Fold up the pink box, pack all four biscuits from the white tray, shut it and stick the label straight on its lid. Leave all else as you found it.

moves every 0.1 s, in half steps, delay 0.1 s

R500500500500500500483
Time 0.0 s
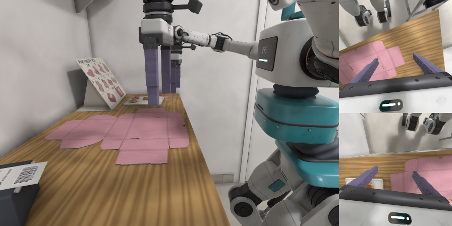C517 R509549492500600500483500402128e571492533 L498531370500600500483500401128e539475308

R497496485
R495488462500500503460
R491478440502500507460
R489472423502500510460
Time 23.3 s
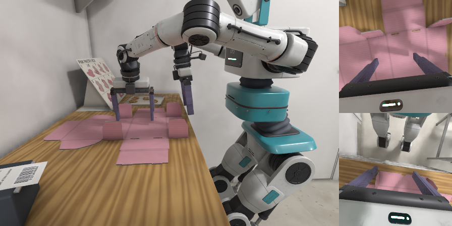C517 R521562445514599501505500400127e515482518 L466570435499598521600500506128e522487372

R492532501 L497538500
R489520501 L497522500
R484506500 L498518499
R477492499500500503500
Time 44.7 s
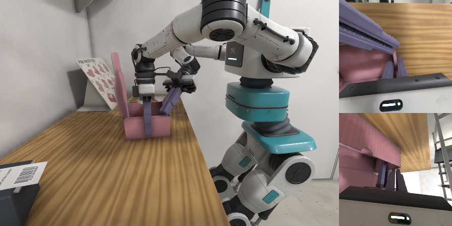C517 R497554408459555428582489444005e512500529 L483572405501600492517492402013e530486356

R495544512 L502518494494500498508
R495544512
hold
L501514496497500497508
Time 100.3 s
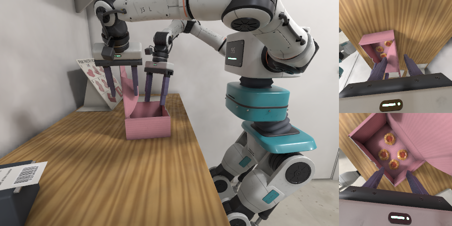C517 R484556453485598485422498563081e523466528 L464536409492585552401500484045e539482346

L496502499502500501460
L496502499500500500476
hold
L498502499500498500539
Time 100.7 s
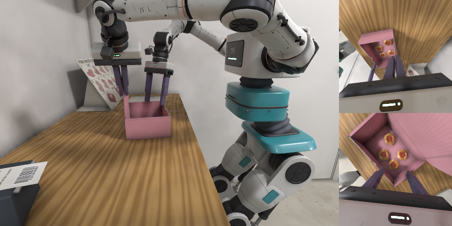C517 R484556453485598485422498563081e523466528 L464536410492585552401500485006e539482346

hold
hold
hold
hold
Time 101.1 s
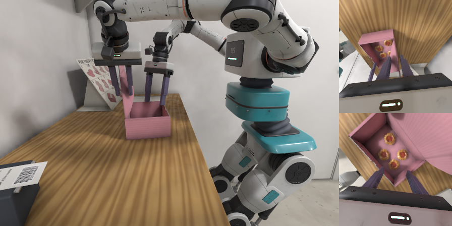C517 R484556453485598485422498563081e523466528 L464536409492585552401500484045e539482346

hold
L501502496500500500526
L522500474494500500500
L549498452489498501500
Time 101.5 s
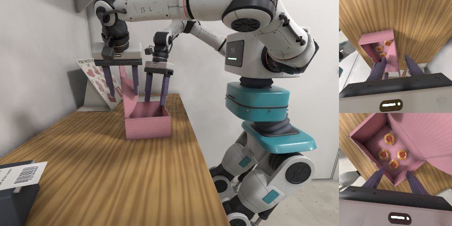C517 R484556453485598485422498563081e523466528 L466536407491586551401500484071e541482344

L578502451483496504500e573484444
R502514501 L597510469478490508500e585482446
R502500504 L586516497476472501500e565480466
R502480507 L566520522480452493505e531468497
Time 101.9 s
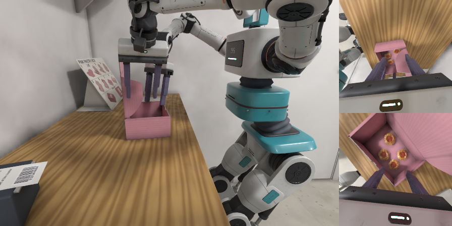C517 R485556453485598485422498563081e523466529 L485538400483592536404493473071e557479333

R501456508 L542520541485436487500e495450527
R502440510499500502497 L526520553489426482509e469440552
R496438517497494503500 L519524558490422481500e454436573
R487444531495482506490 L516526555491428482500e454442579
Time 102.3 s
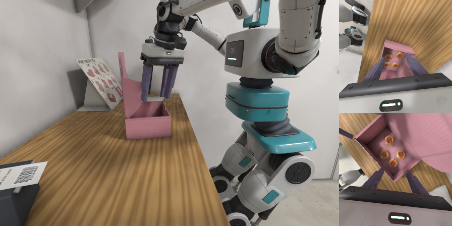C517 R485545456485597484421498561081e527462533 L492542411480597516431497428080e553466343

R468462562487456512500 L506524536496454489500
R452484588479432522491 L494522519
R444496594477426525500 L489524509
R442496587481430523500 L490522505500500500503
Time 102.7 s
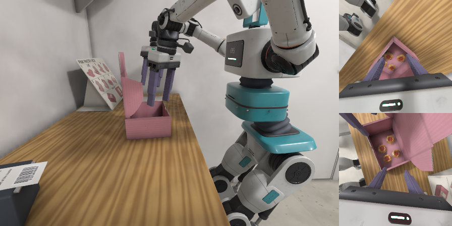C517 R475539473483591463403491523064e531474558 L491548417482598510446499416080e547463351

R421496559484446518500 L492516504
R396498530490464512500e465538476 L495510503
R387500501495480506500
R391500484500494503497
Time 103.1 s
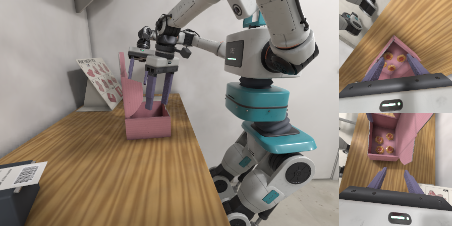C517 R455538481487586451402482495064e525485556 L490550417482598509447498415083e545464353

R406500478
R423500482
R455500488
R484500494
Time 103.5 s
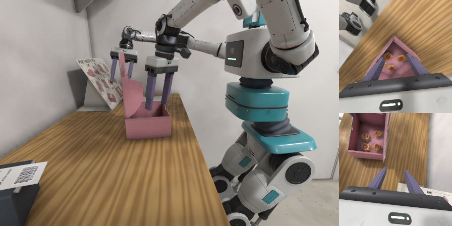C517 R439538478488586451402483494064e516488539 L490550417482598510447498416083e545464352

R497498497500500503500
hold
hold
hold
hold
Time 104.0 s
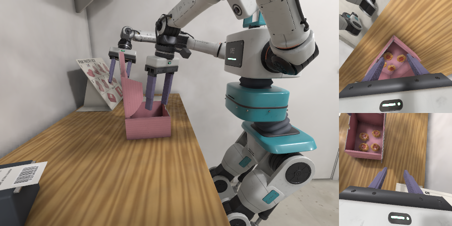C517 R438538478487586451402481494061e516488539 L490550417482598510447498416083e545464352

hold
R503500484 L503516500e492514494
R507500470501498498500 L503532500e486526488
R507500464 L503538500
R509500468500498497500 L503534500
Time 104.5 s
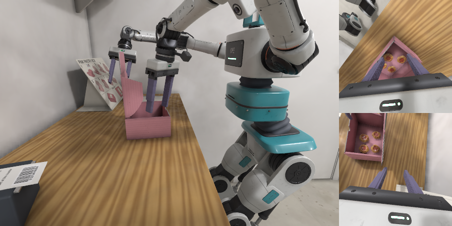C517 R439538474488587451402482493061e516487536 L491554417482598510447498415083e543467351

R527500484 L502520501
R544502498 L503516500
R551502504500500497500
R554502498501498496500
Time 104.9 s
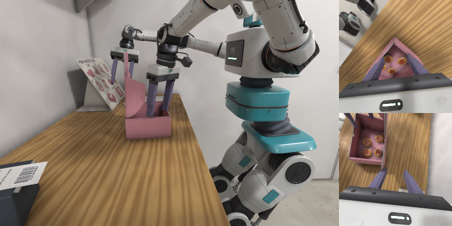C517 R446538471488587451402483493061e518486543 L491556417481598509447498416083e543468351

R548502483502494488500
R544502467501490483500
R532502453501490480500
R521500447498490480500
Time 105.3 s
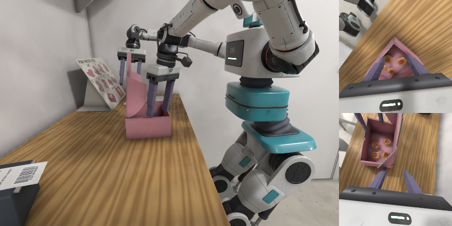C517 R456539467498588453401491488061e518485541 L491556417481598510446498416083e543468351

R512494442494492485500e484504442
R504488443489496491460
R498488453491498495460
R493492465494500498460
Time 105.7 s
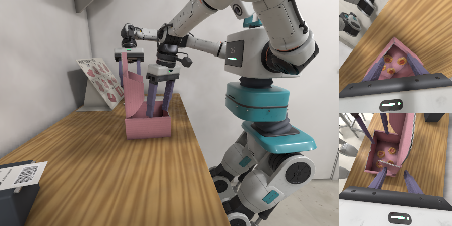C517 R458537456508586449401500483061e515487530 L491556417481598509446498416083e543468351

R493496481
R495500493500502500460
R496502499500502500468
hold
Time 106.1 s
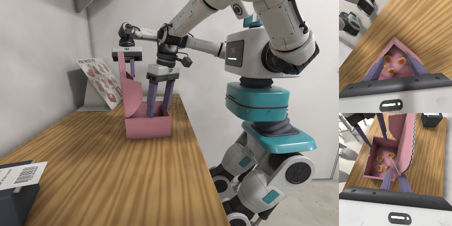C517 R458536452509585448401500484021e514487528 L491556417481598510446498416083e543468351

hold
hold
hold
R497502500500500500500 L503510500501498498497
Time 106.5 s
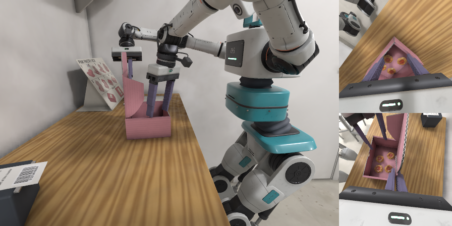C517 R458536452509585448401500483006e514487528 L491556417481598510446498416083e543468351

L509482502
L513448506500504500490
L507414519499522504500
L500402534496540507482e515470510
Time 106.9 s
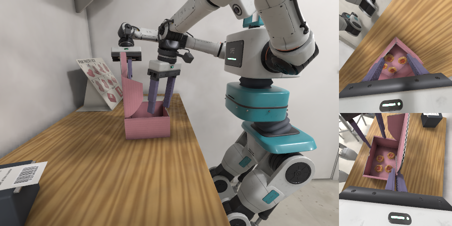C517 R457536452509585447401500483005e514487528 L493549418481598510443497418073e546465350

L492396546495556512500e507470519
L489392553494566516491e502476523
L483390554493566518500e496480526
L474390549494560519497e493480530
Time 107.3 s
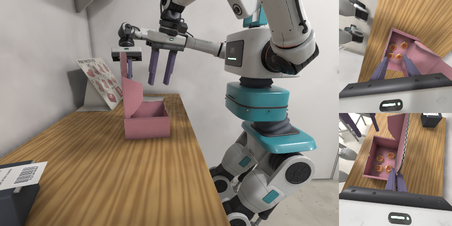C517 R457536452509585447401500483005e514487528 L491525429476596516414487450055e547460355

L453392531493542520500e493480533
L431396510493524523500e493480536
L410412495495508522500e490484536
L395432485497498519500e482492540
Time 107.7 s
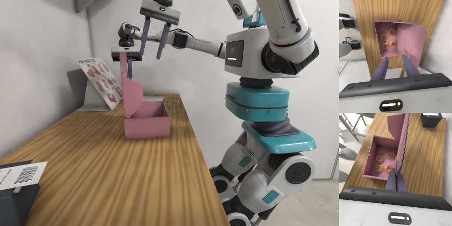C517 R457536452509585447401500483005e514487528 L479501434467592519407471476052e545455363

L392462479500496513500e471504541
L395488479499498507500e461516543
L406502481e461520543
L426506485e468518538
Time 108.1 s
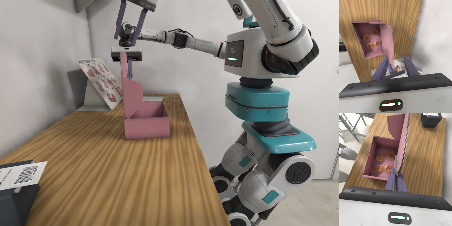C517 R457536452509585447401500483005e514487528 L457494430460590518410465476052e537458374

L458506491
L484504497
hold
hold
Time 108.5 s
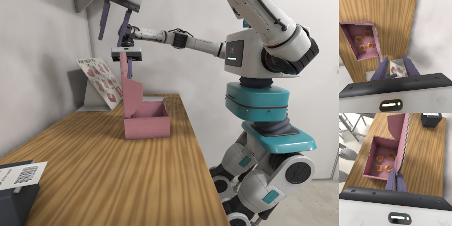C517 R457536452509585447401500483005e514487528 L449494429460590518410464475052e534459376

L497528503500502497500
L499550504501504493500
L519546506501504493500
L543528508502504494500
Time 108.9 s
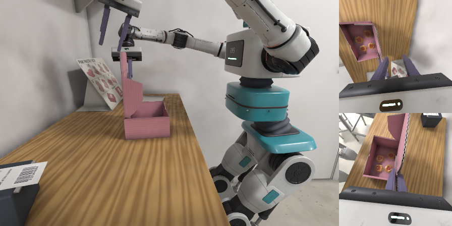C517 R457536452509585447401500483005e514487528 L449501429463591518408467477052e533462374

L555524510503504490500e514496475
L552532510501504483500
L545546509501504480500
L538558508502506479500
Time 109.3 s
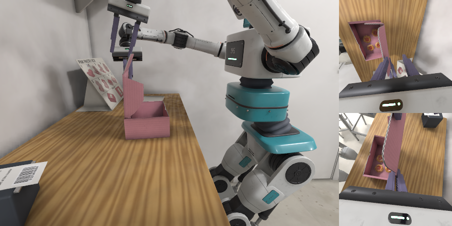C517 R458536452509585448402499482005e514487528 L460506431471593521406475479051e535463369

L528566508504506477500
L519566506504506474500
L510560506504508474500
R497500500500504500524 L506552505502508479500e476526519
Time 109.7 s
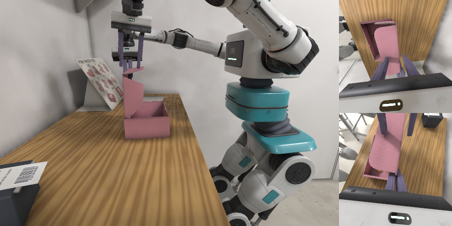C517 R458536452509585448402499482005e514487528 L466518432488596524402492483051e530470370

R505500504 L502534501502504488500
R512500508500504497540 L500516500501500496500
R519500511500504497540
R522500514501504498540
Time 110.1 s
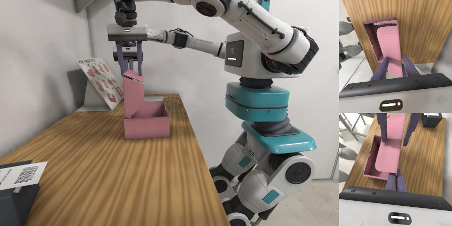C517 R459537453508585447401499484011e515486533 L466524433496596526401500485052e528471371

R520500522502504501540
R513500534503502505537
R505504556508504509500
R506512568517506511507
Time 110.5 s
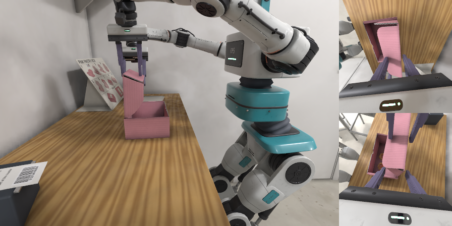C517 R463537460504586449401496487081e519484543 L466524433496596526401500485052e528471372

R533536544526500504500e516474519
R556558508534496494500
R549566486526496494500
R528558482515498494500
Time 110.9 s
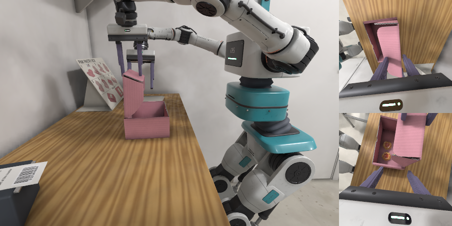C517 R470544467502593464401497487088e521480545 L466524433496596526401500485052e528471371

R513534490505498497500
R504512495501498498503
R500502500
hold
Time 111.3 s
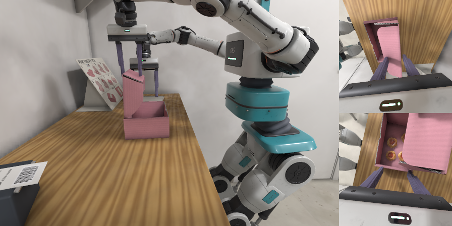C517 R474552464504596471401500485088e519481541 L466524433496597526401500485052e528471371

hold
hold
R503514500500502500500
R506528500500504500500
R504534501500504500500
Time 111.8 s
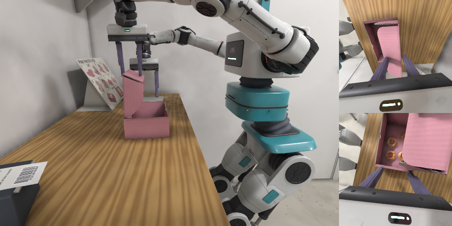C517 R474554464504596471401500486091e519482542 L466524433496597526401500485052e528471371

R504532501500504500500 L502504501499500502500
R503520500 L521516502498502509500
L543528505497502516500
L551538504498498521500
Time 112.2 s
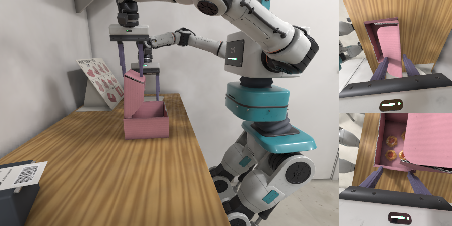C517 R475557464503595470401500489091e519483543 L470525433492597525401496486052e532470365

L549544504496494526500
L543550502494490532500e542480457
L536554501494490535500e539476470
L528552500496492533500
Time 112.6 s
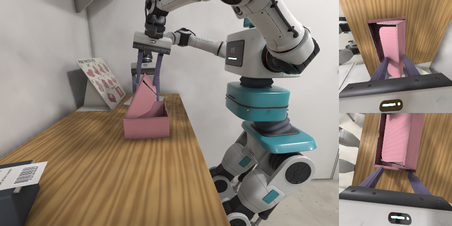C517 R475557464503595470401500489091e519483543 L480533434473594522404477482052e539467357

L521550500495492530500
L514546499496492526500
L508542499496494520504
L504542498498496514500
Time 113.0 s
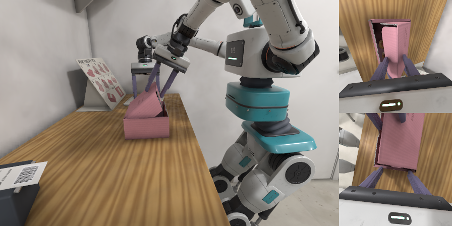C517 R475557464503595469401500489091e519483543 L487544435449584517415453477053e542464356

L501544498499498507518e487506512
L508536499500502487500
L516524500502506470523
L514520502505510463500
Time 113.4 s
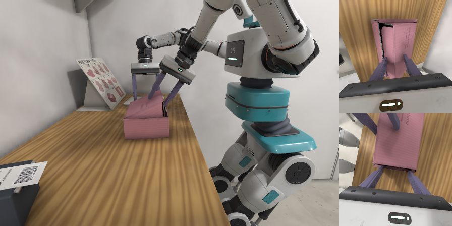C517 R475557464503595469401500489091e519483543 L489551435448584516415452477070e541465357

L515526504505510463500
L510532506504508467500
L506532505505508473500
L503522503503504484500
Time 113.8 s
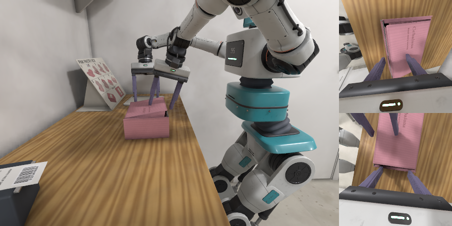C517 R475557464503595470401500489091e519483543 L493556436475594522404479483076e537472354

hold
hold
hold
R502494504 L498478496
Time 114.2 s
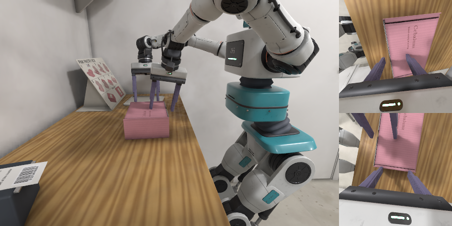C517 R475557464503595470401500489091e519483543 L493558436479595523403483484076e537473354

R501468508503498500496 L496452489e519482490
R498446506 L489438470499498502500e528478482
R498444506500500500488 L481442448496496505494
R494464500 L465464418492494506500
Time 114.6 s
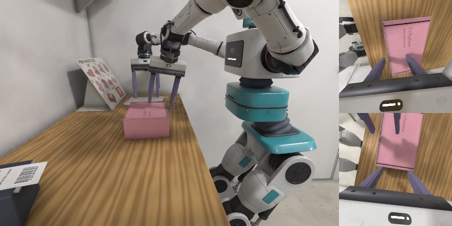C517 R475549466504595470401500488091e520480543 L492548431478595522403482483075e543470350

R492482494497500500480 L449482396489492509489
R492492491 L445490385488490511500e536510460
R492494494497500500493 L445490383487490512495e535508464
R492494494497500500500 L445488383487490512500e531512469
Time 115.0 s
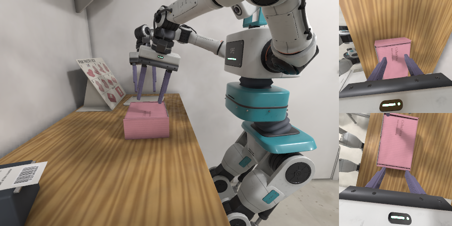C517 R473545465504595469401500488064e520479542 L481543408470594514406474478059e550472341

R491492492497500500492e499496492 L443488381487490512495e528514474
R492492491497500500500e499494492 L443488381487490512500e523514475
R494492492497500500492 L445488383487490512495e520514480
R492494494496500499500 L445488383487490512500e516512484
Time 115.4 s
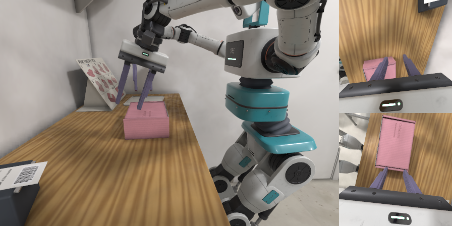C517 R471543463503594467401499488048e520479540 L468540382461592503411463475049e556476335

R492494494496500499493 L445488383487490512495e509516486
R492492494 L445488383487490512500e504528485
R494492492498500499492 L445488383487490512495
R492492491497500500500 L446488381487490512500
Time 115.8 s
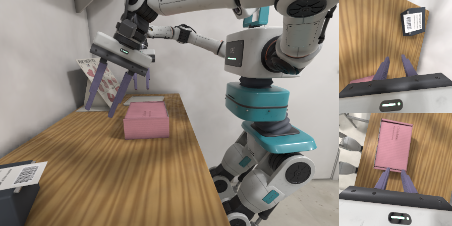C517 R470542462504594465401500488041e519479540 L458538359454589493415454473044e557479333

R492492494497500500495 L447488387488490514497
R494494495 L454506403491492511500
R494496495498500499500 L462528424491494508500e487512502
L478550458495496506500e490514499
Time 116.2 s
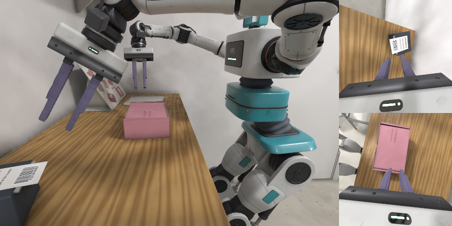C517 R468540460504593463401500488028e519479538 L446538332448584482422445471036e555484332

L492558488e498516496
L499538502e500512497
L500512503499500502500
hold
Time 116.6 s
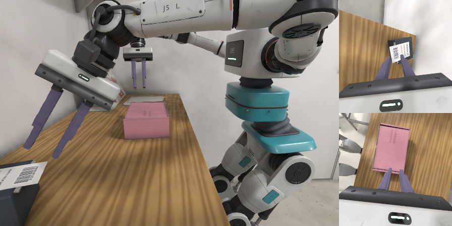C517 R468540460505593463401500488028e519480537 L444547329447582480423443471036e554487332

L499500502
L497504500
L490524494
L482542490
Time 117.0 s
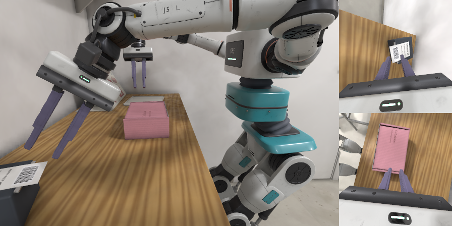C517 R468540460505593463401500488028e519480537 L444547329446582480423443471036e554487332

L482546490500498500500
L484536494500498500484
L490516497
L494498498500500500476
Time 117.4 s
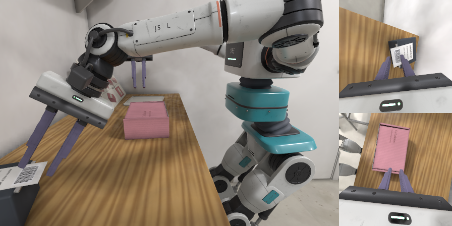C517 R468540460505593463401500488028e519480537 L440557327447582479423443470036e549490334

L496488499
L491484495
L488484495
L487486494499500502487
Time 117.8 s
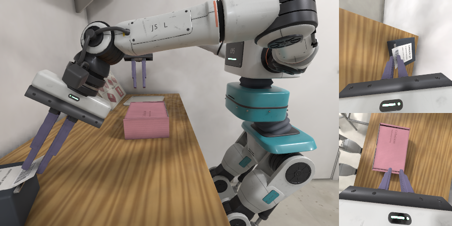C517 R468540460505593463401500488028e519480537 L439554326447582479423443470013e548490335

L491494495
L498498499
L490480497
L480460493
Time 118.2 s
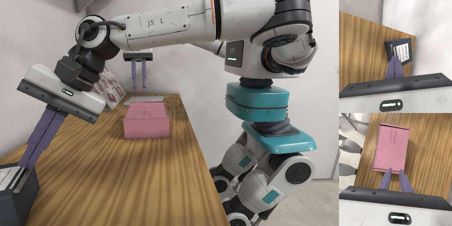C517 R468540460505593463401500488028e519480537 L437552326446582479424442471000e548490335

L475452492e479484522
L478452492e478482523
R500500500 L481448492500500500500
L487446494
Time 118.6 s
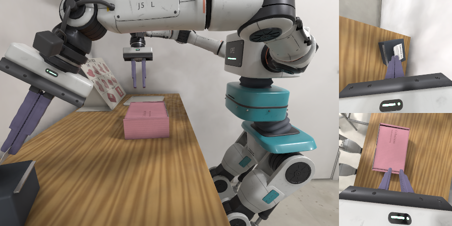C517 R468540460505593463401500488028e518479537 L432541324447582479423443471000e542486341

L494440498
L502438504
L516448534500502500500
L529462564500504500500e533468486
